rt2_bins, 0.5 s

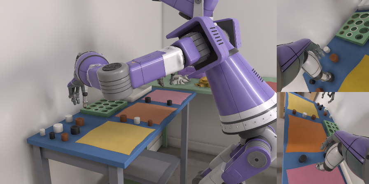R 368 -256 120, 0 0 -100, 56 83 0, 42, tips 15 18 124, 24 75 125, 6 76 125, -10 40 66. L 545 264 129, -1 0 -100, -95 32 1, 55, tips 15 -12 124, 24 -82 125, 6 -82 125, -10 -40 66. Base. Camera -226 1071 484, 49 -83 -27, -86 -50 -2

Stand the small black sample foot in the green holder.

0 108 144 98 128 128 128 142 128 128 128 128 128 128 128 128 128 128 128 128 133 153 100 128 127 119 108 128 128 128 128 128 128 128 128 128 128 128 128 128 128 128
